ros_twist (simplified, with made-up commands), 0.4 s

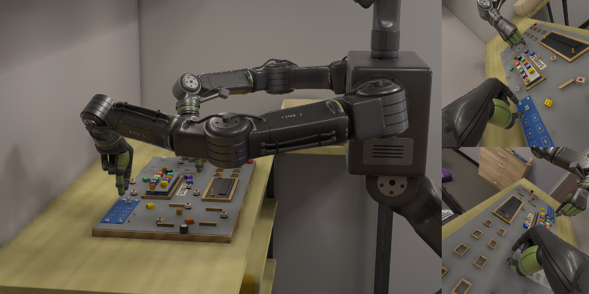R 475 -162 33, -15 -1 -99, -6 100 0, 8, tips 16 30 124, 15 63 125, 7 44 74, -10 40 66, -22 40 60. L 604 129 62, 0 -1 -100, -1 100 -1, 9, tips 15 -30 125, 15 -63 125, 6 -44 75, -10 -40 66, -21 -39 60. Base. Camera 174 1693 581, 13 -96 -26, -99 -13 0

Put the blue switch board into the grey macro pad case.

right_twist: {linear: {x: 0.098, y: 0.006, z: 0.000}, angular: {x: 0.00, y: 0.00, z: 0.00}}
right_gripper: {position: 0.010}
right_thumb: {thumb_x: -0.004, thumb_y: 0.000, thumb_z: 0.002}
right_index: {index_x: 0.000, index_y: 0.000, index_z: 0.000}
right_middle: {middle_x: 0.000, middle_y: 0.000, middle_z: 0.000}
right_ring: {ring_x: 0.000, ring_y: 0.000, ring_z: 0.000}
right_little: {little_x: 0.000, little_y: 0.000, little_z: 0.000}
left_twist: {linear: {x: 0.000, y: 0.000, z: 0.000}, angular: {x: 0.00, y: 0.00, z: 0.00}}
left_gripper: {position: 0.009}
left_thumb: {thumb_x: 0.000, thumb_y: 0.000, thumb_z: 0.000}
left_index: {index_x: 0.000, index_y: 0.000, index_z: 0.000}
left_middle: {middle_x: 0.000, middle_y: 0.000, middle_z: 0.000}
left_ring: {ring_x: 0.000, ring_y: 0.000, ring_z: 0.000}
left_little: {little_x: 0.000, little_y: 0.000, little_z: 0.000}
cmd_vel: {linear: {x: 0.000, y: 0.000}, angular: {z: 0.000}}
